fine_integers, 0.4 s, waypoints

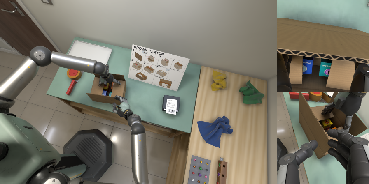R 533 -89 218, 14 82 -55, 93 7 35, 20, tips 0 -20 145, 23 18 146, 0 18 146, -23 18 146. L 623 84 113, 6 3 -100, 59 -81 1, 126, tips 0 76 145, 23 -74 146, 0 -74 147, -23 -75 146. Base. Camera 400 -397 1224, 26 23 -94, 65 -76 0
53268,-8856,21787,-14800,-19294,-11614,1998,0,-1996,14493,2303,1830,14640,0,1772,14648,-2303,1762,14643,62293,8416,11286,-29725,-9708,-1038,12610,0,7571,14484,2303,-7380,14641,0,-7372,14664,-2303,-7451,14621,0,0,0

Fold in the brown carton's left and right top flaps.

49734,-2945,20868,-18772,-14752,-11385,2033,0,-1955,14481,2303,1910,14659,0,1804,14658,-2303,1794,14653,62185,8475,10933,-29693,-9689,-1005,12610,0,7433,14544,2303,-7341,14678,0,-7384,14639,-2303,-7251,14721,4,8,-3
